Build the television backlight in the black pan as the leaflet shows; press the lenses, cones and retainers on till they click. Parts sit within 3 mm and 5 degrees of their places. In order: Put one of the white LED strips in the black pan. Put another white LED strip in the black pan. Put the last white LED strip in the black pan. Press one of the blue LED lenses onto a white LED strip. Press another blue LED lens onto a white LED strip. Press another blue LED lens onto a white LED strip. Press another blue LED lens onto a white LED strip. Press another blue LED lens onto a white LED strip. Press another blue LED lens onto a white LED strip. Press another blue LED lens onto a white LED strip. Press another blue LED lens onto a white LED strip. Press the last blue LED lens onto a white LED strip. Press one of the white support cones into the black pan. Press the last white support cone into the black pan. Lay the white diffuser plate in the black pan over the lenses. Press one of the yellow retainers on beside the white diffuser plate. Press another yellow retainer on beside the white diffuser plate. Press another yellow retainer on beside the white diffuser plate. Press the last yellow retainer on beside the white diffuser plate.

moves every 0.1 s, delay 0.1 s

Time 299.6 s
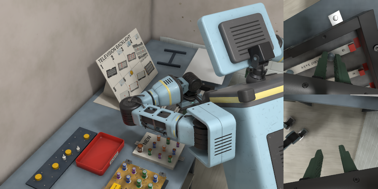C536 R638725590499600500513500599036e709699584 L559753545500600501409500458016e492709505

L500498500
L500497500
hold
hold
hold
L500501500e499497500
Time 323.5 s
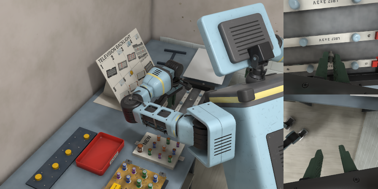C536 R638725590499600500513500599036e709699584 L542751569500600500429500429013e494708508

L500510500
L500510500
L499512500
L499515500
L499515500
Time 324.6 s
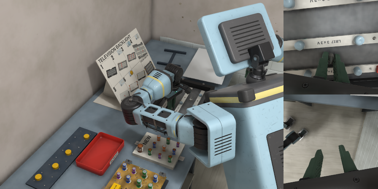C536 R638725590499600500513500599036e709699584 L542755569500600501429501429013e494709507

L500497500
hold
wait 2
R498501501500501501500
R496501503500501502500
R494502505501501503500
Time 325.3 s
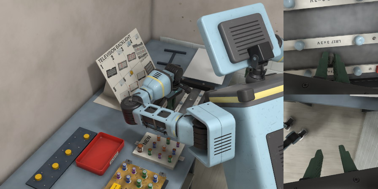C536 R638725591499600500513500599036e709699584 L542755569500600500429500429013e494709507

R491503507501501504500e501498500
R488504510502502506500e500496500
R486504514502503507500e500497500
R484504516503503508500e500498500
R482504519504503509500e500497500
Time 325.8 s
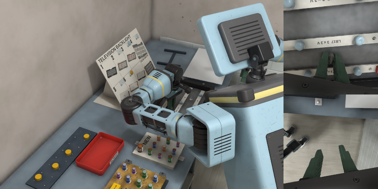C536 R632727596490599502516499599036e709699584 L542755569500600500429500429013e494709507

R481504522505504510500e500497500
R480504526506504511500e500497500
R480504530507504511500e501497500
R481503534508503512500e500497500
R481502537509503513500e500497500
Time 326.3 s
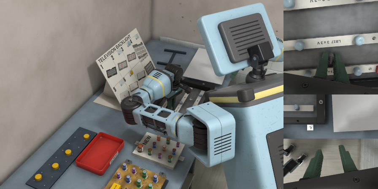C536 R621729609472595513524494597036e708697584 L542755569500600500429500429013e494709507

R482501539511503513500e500496500
R484499542513503512500e500496500
R487497545514502512500e500496500
R490495546515502512500e502496499
R493493547517501512500e502496499
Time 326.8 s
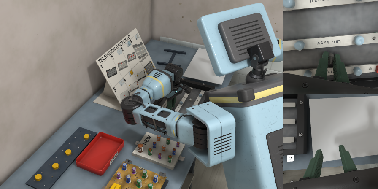C536 R612729631453582533532480593036e708695585 L542755569500600500429500429013e494709507

R496491546518500511500e502496499
R499490545519499509500e501496500
R501487542520498508500e501495500
R503486539521496507500e502496499
R506484536522495506500e503496498
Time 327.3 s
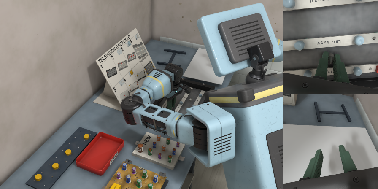C536 R610725655440557556537458583036e709693584 L542755569500600500429500429013e494709507

R509485531522494505500e502496499
R510485526522493504500e502496499
R510485521521492502500e502497499
R510485515520491501500e501495500
R511487511520490500500e501497500
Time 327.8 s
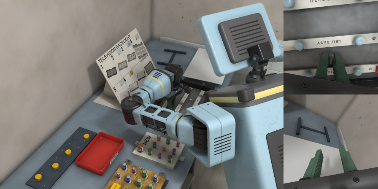C536 R614716671429527565532430564036e709690584 L542755569500600500429500429013e494709507

R512489506519488499500e501496499
R513492502518488498500e502498499
R512494497517488497500e502497499
R513498494516487496500
R514497492514487496500
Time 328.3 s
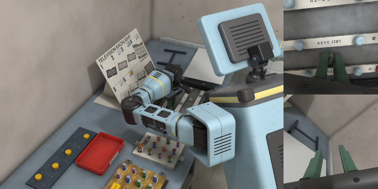C536 R621712674416507554519411541036e710688584 L542755569500600500429500429013e494709507

R514501490512487495500
R514503488511487495500
R515504487510487495500e500494499
R515505486509488495500
R514505486507489495500
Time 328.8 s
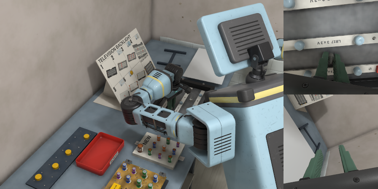C536 R629712668406505534503403522036e711687583 L542755569500600500429500429013e494709507

R515507487506490495500
R514505488505490495500
R513505489504491496500
R511504490503493496500e500495500
R510505491502494497500e499496500
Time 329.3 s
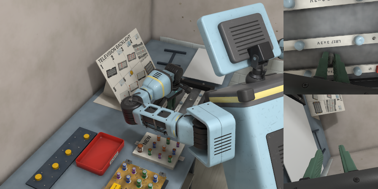C536 R636715662402510517492401510036e712686582 L542755569500600500429500429013e494709507

R508502493502495498500
R507503495501496498500
R504501496
R502500498500499499500
hold
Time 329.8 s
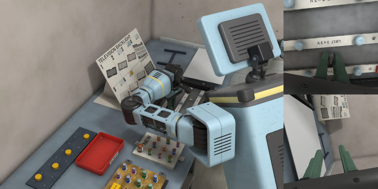C536 R640717658401514509487401507036e712685582 L542755569500600500429500429013e494709507

hold
hold
L500497500500500500510
hold
hold
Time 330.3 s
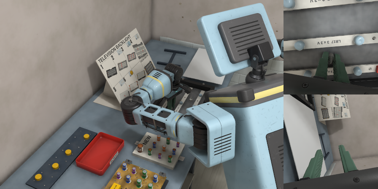C536 R641717658401514509486401507036e712685582 L542755569500600500429500429020e494709507

hold
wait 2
L500495500
L500483500
L497472496
L489466486
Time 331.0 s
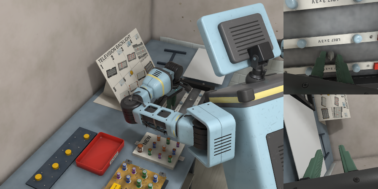C536 R641717658401514509486401507036e712685582 L542751569500600500429500429023e494707508

L478469476e479475476
L470482466e473478463
L465494461500500500500e473490454
L464500459e475498449
L463500459
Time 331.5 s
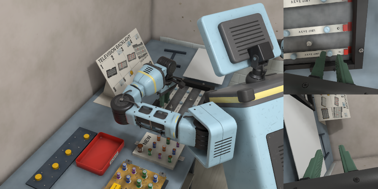C536 R641717658401514509486401507036e712685582 L529739555500600501429500429023e483698493

L464500458
L464498458
L466497458
L467496456
L470494455
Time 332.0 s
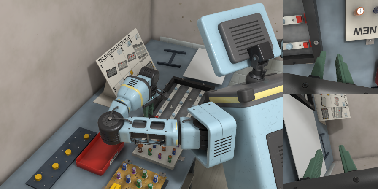C536 R641717658401514509486401506036e712685582 L510739532500600501429500429023e475697463

L472491454
L474489453
L476487452
L479485451
L482484452
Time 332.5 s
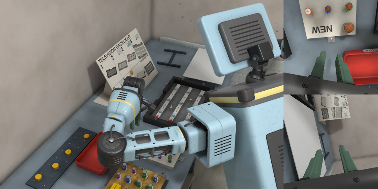C536 R641717658401514509486401506036e712685582 L495734507500600500429500429023e479692432

L484483453
L488483459500499501500
L492486468
L495491480500500500500e512501482
hold
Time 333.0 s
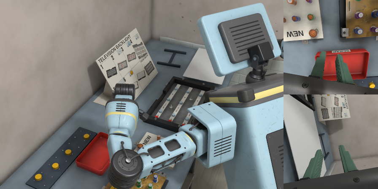C536 R641717658401514509486401506036e712685582 L487725484499600501430500429023e491687408

L499500499
hold
L500500500
R500500500498500500540
R500501500493501501540
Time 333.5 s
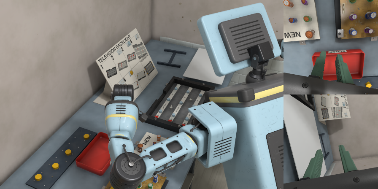C536 R641717658401514509486401507036e712684582 L487724482500600500430500429023e492688406

R500502500486502502540 L500500500
R500503499479503502529
R500503500473504502500
R499503500470505503500
R500504500469505503500
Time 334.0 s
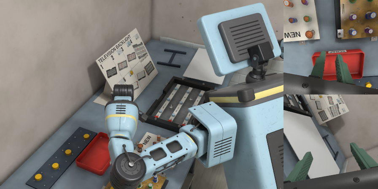C536 R641718658401514508490410542084e711684583 L487724482500600500430500429023e492688406

R500504500468505503500
R500504500468505503500
R500504500469505503500e499501500
R500504500469505503500e500505500
R500504500469505503500e502505499
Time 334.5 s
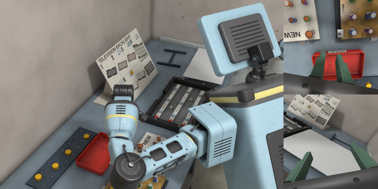C536 R641720658401514509500449586084e710684583 L487724482500600500430500429023e492688406

R500504500468505503500
R500504500468505503500
R500503500469505503500e500502500
R500503500469505503500
R501504500468505503500
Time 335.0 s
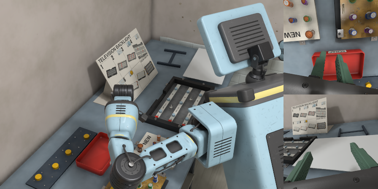C536 R641722658401514509510506599084e710685583 L487724482500600500430500429023e492688406

R500503500468505503500e499502501
R500504500468505503500
R500505500469505503500
R500504500469505503500e500504501
R500503500469505503500e502504499
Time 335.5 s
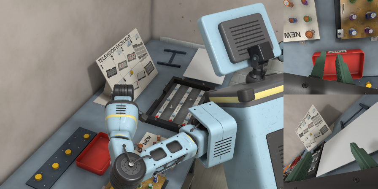C536 R641724658401514509515561577084e709686584 L487724482500600500430500429023e492688406

R501504500468505503500
R499503500468505503500
R499504500469505503500e500503500
R500504500469505503500e502505499
R501507500470505502500
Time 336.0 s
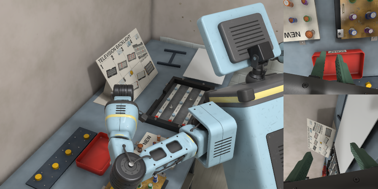C536 R641726658401514509516595528084e709687584 L487724482500600500430500429023e492688406

R500512500474504502500
R499517500482502502500
R500523500491501501500
R500520500
R500510500
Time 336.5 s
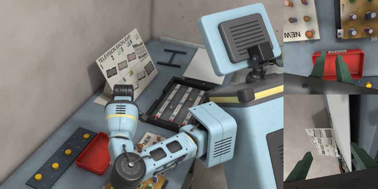C536 R641735658401515508514599494084e706691585 L487724482500600500430500429023e492688406

R500502500
hold
hold
R492504499
R483508499
R478510498
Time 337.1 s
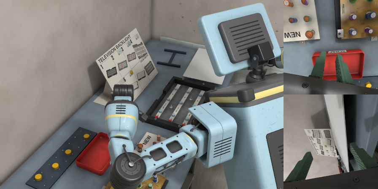C536 R640737658401514509514599494084e705693586 L487724482500600500430500429023e492688406

R478509499
R479506500
R480504502
R481503502
R484502502
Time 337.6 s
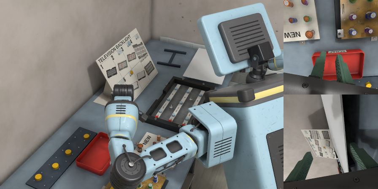C536 R628741658401514508514599494084e699695588 L487724482500600500430500429023e492688406

R490501501
R497500500
hold
hold
R500500500500500500460
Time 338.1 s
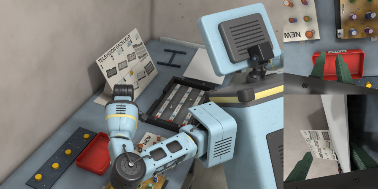C536 R624741658401514509514599494084e697696589 L487724482500600500430500429023e492688406

R500500500500500500460
R500500500500500500460
R500500500500500500460
R500499500500500500460
R500499500500500500462
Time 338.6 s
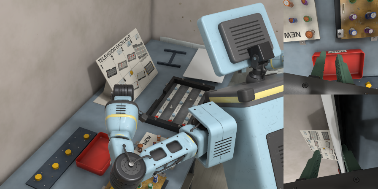C536 R624742658401515509514599494038e697696589 L487724482500600500430500429023e492688406

hold
hold
hold
hold
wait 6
R500498499
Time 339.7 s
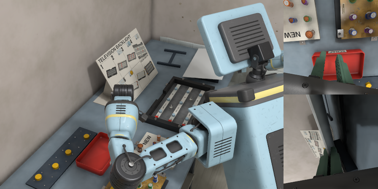C536 R624741658401514509514599494003e697696589 L487724482500600500430500429023e492688406

R500489498501500501500
R499480494502500502500
R494477484502500503500
R488481471501500503500
R482488461501500503500
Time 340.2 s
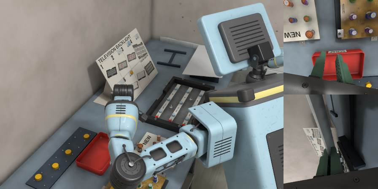C536 R622734653401513509513599495003e702690587 L487724482500600500430500429023e492688406

R479495456
R477500454501500502500
R476501453
R476502453500500502500
R476501454
